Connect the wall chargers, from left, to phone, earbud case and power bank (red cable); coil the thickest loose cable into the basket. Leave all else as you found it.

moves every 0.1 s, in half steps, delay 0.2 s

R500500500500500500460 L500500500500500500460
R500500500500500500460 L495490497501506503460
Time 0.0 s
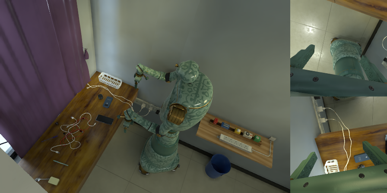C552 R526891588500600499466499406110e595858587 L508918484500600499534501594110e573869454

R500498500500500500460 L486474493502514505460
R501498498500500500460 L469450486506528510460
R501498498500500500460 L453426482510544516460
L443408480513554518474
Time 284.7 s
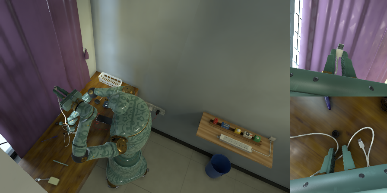C552 R373963484472595487458500591018e429869535 L407725434417484553554500584014e440798374

L513468514504504505500
L510478507503504504500
L506486505
L501492503
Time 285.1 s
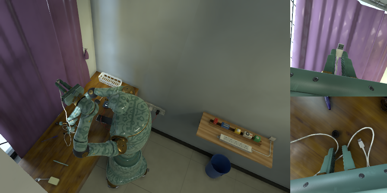C552 R373963484472595487458500591018e429869535 L410718437419480555557500582014e441794378

hold
hold
hold
hold
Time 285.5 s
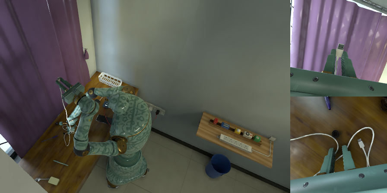C552 R373963484472595487458500591018e429869536 L410717437420479556557500582014e442794379

hold
hold
hold
hold
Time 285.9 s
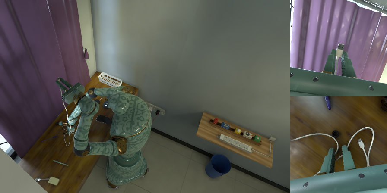C552 R373963484472595487458500591018e429869536 L410717437420479556557500582014e442794379

hold
hold
hold
hold
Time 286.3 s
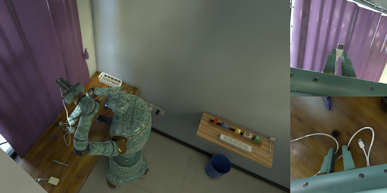C552 R373963484472595487458500591018e429869536 L410717437420479556557500582014e442794379

L504494500
L507488499500502500500
L511478501500504500500
L513470500502504501500
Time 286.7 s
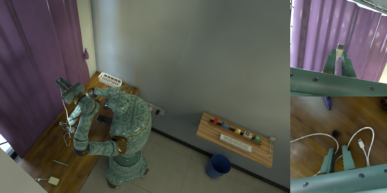C552 R373963484472595487458500591018e429869536 L411716437420479556558500582014e442793379

L515466501502504501500
L518464500501506503500
L518464500
L517464498502504501500
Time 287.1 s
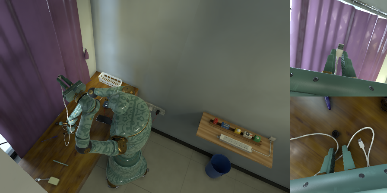C552 R373963484472595487458500591018e429869536 L413710437422479559560500580014e446788383

L516464499500504500500
L516466499500504500500
L513472500501504503500
L507482499
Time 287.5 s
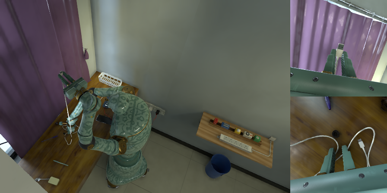C552 R373963484472595486458500591018e429869536 L417703437424480562563500578014e451783388

L501492498
hold
hold
hold
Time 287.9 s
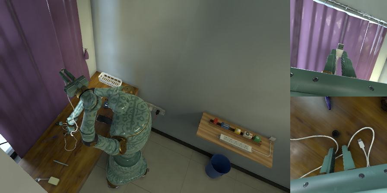C552 R373963484472595487458500591018e429869536 L418699437425479563564501577014e453782389

hold
hold
hold
hold
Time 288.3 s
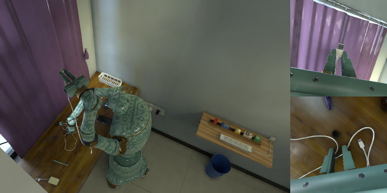C552 R373963484472595487458500591018e429869536 L418700437425479563564501577014e453782389

hold
hold
hold
hold
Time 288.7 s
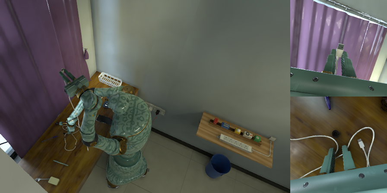C552 R373963484472595487458500591018e429869536 L418700437425479563564501577014e453782389

hold
hold
hold
hold
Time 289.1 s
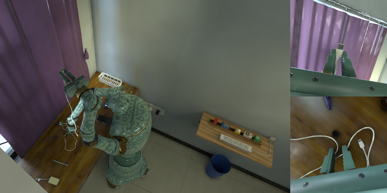C552 R373963484472595487458500591018e429869536 L418700437425479563564501577014e453782389

hold
hold
hold
hold
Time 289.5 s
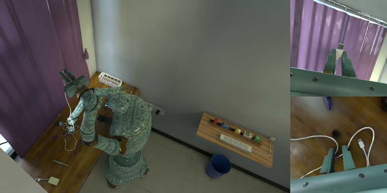C552 R373963484472595487458500591018e429869536 L418700437425479563564501577014e453782389

hold
hold
hold
hold
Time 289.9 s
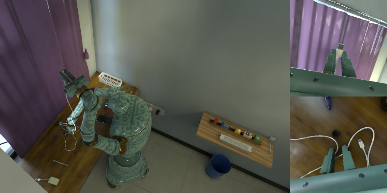C552 R373963484472595487458500591018e429869536 L418700437425479563564501577014e453782389

hold
hold
hold
hold
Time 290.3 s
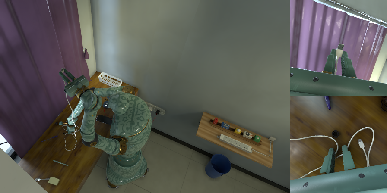C552 R373963484472595487458500591018e429869536 L418700437425479563564501577014e453782389

hold
hold
hold
hold
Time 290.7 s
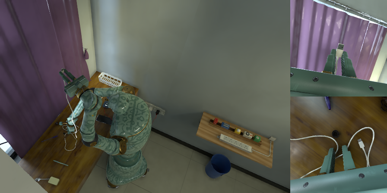C552 R373963484472595487458500591018e429869536 L418700437425479563564501577014e453782389

hold
hold
hold
hold
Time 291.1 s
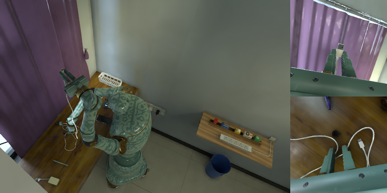C552 R373963484472595487458500591018e429869536 L418700437425479563564501577014e453782389

hold
hold
hold
hold
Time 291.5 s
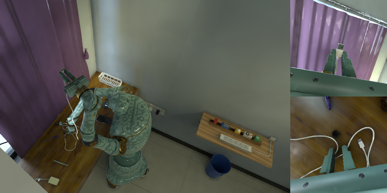C552 R373963484472595487458500591018e429869536 L418700437425479563564501577014e453782389

hold
hold
hold
hold
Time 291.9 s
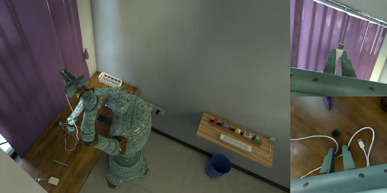C552 R373963484472595487458500591018e429869536 L418700437425479563564501577014e453782389

hold
hold
hold
hold
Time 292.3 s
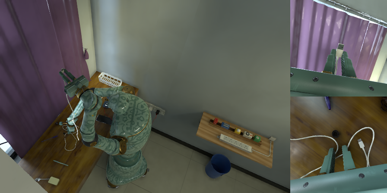C552 R373963484472595487458500591018e429869536 L418700437425479563564501577014e453782389

hold
hold
hold
hold
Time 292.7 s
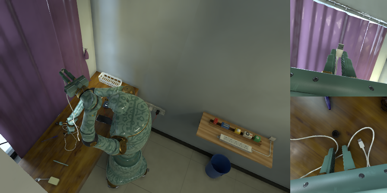C552 R373963484472595487458500591018e429869536 L418700437425479563564501577014e453782389

hold
hold
hold
hold
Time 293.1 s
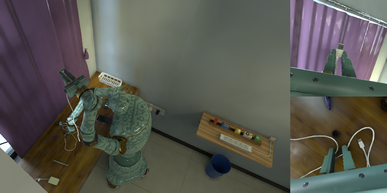C552 R373963484472595487458500591018e429869536 L418700437425479563564501577014e453782389

hold
hold
hold
hold
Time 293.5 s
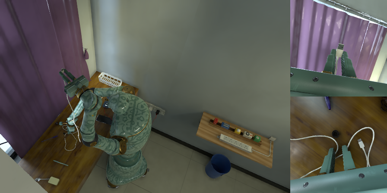C552 R373963484472595487458500591018e429869536 L418700437425479563564501577014e453782389

hold
hold
hold
hold
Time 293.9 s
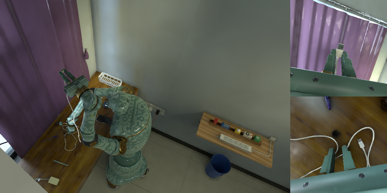C552 R373963484472595487458500591018e429869536 L418700437425479563564501577014e453782389

hold
hold
hold
hold
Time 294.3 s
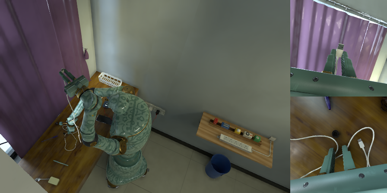C552 R373963484472595487458500591018e429869536 L418700437425479563564501577014e453782389

hold
hold
hold
hold
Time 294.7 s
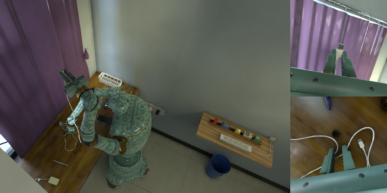C552 R373963484472595487458500591018e429869536 L418700437425479563564501577014e453782389

hold
hold
R502500501 L495500497500498500500
R503492499 L490500493500496500500
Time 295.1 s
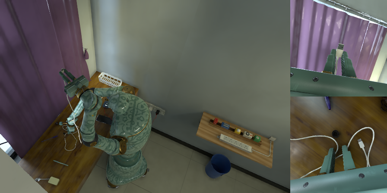C552 R373963484472595487458500591018e429869536 L418700437425479563564501577014e453782389

R503474499500500500497 L483502489500492500500
R504454500500498500500 L479502485502488501500
R512440499502488496500 L474504480502484501500
R515432497503478495500 L469504477500482500500
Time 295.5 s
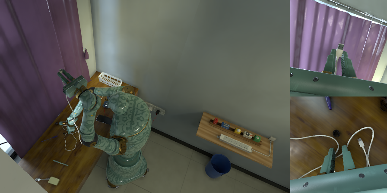C552 R374958484472595487457500590016e428865538 L414700435422478558559500580014e452782388

R518428491506464492500 L465504475500482500500
R523430487508450488500 L465504475500482500500
R526434484509440487503 L466504474502482501500
R527434482512434486500 L466504474502482501500
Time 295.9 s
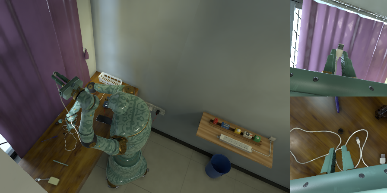C552 R378943482480597485435499576016e427854541 L407701430415478547548500588014e451783387

R527434482515432488500 L467504476500482500500
R527434482516430490500 L466504474500482500500
R528440481518432491500 L468504475501482503500
R528452481520434492500 L468504475501482503500
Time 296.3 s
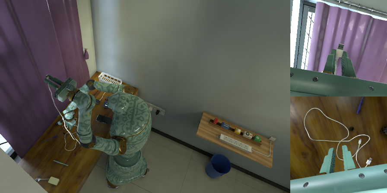C552 R382930479493599488409499542019e426844538 L400702425410478537538500593014e450784387

R533472479525436495500 L466504474500482500500
R537492476530440498500 L466504474500482500500
R536510474530448502500 L469504477501482503500
R532518476529456506500 L470502476501482503500
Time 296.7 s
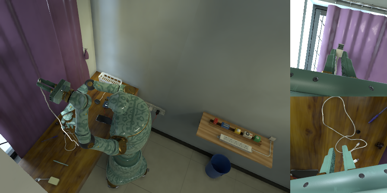C552 R389922475499600503400500494019e426836527 L393703419406477524525500597014e448785387

R524518483522468505500 L472502476499484502500
R515512488514480503500 L477502484500486500500
R508506493 L483502489502490501500
R503502499502498501500 L490500493500494500500
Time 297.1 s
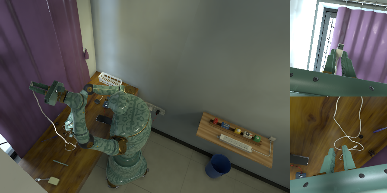C552 R395926471493598520406501465019e427835515 L386704414404476513513500599014e447786388

L496500495500496500500
hold
hold
hold
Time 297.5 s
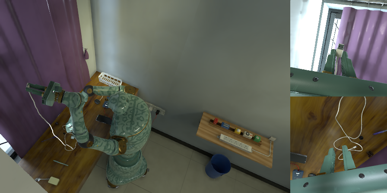C552 R396926470492597522407501463019e427835514 L384704413403476508508500600014e447786388

hold
hold
hold
L504498500
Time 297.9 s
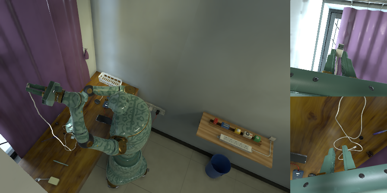C552 R396926470492597522407501463019e427835514 L384704413403476508508500600014e447786388

hold
hold
hold
hold
